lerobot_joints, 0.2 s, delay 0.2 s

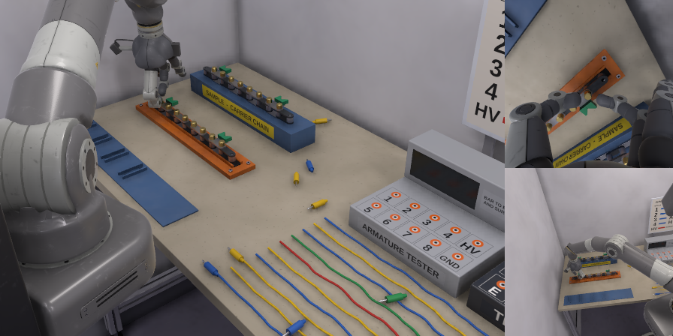R joints -36 63 -1 56 -18 69 -14, 665 434 850, 5 3 -100, 86 50 6, 24, tips 0 -24 157, 30 119 162, 0 23 160, -30 121 160. Torso joints 748. Camera -289 -621 1557, 65 52 -55, 61 -79 -3
{"j1.pos": -36.3, "j2.pos": 62.6, "j3.pos": -1.2, "j4.pos": 55.5, "j5.pos": -17.9, "j6.pos": 68.6, "j7.pos": -13.8, "grip.pos": 16, "thumb_x.pos": 0.0, "thumb_y.pos": -24.5, "thumb_z.pos": 157.2, "index_x.pos": 30.3, "index_y.pos": 119.2, "index_z.pos": 161.8, "middle_x.pos": 0.0, "middle_y.pos": 22.7, "middle_z.pos": 159.8, "ring_x.pos": -30.3, "ring_y.pos": 121.1, "ring_z.pos": 160.3, "t1.pos": 748.1}

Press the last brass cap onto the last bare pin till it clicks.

{"j1.pos": -36.6, "j2.pos": 54.6, "j3.pos": -1.7, "j4.pos": 58.3, "j5.pos": -19.8, "j6.pos": 75.0, "j7.pos": -16.1, "grip.pos": 42, "thumb_x.pos": 0.0, "thumb_y.pos": -44.1, "thumb_z.pos": 169.2, "index_x.pos": 30.3, "index_y.pos": 125.1, "index_z.pos": 157.2, "middle_x.pos": 0.0, "middle_y.pos": 41.7, "middle_z.pos": 171.7, "ring_x.pos": -30.3, "ring_y.pos": 123.8, "ring_z.pos": 157.5, "t1.pos": 748.1}
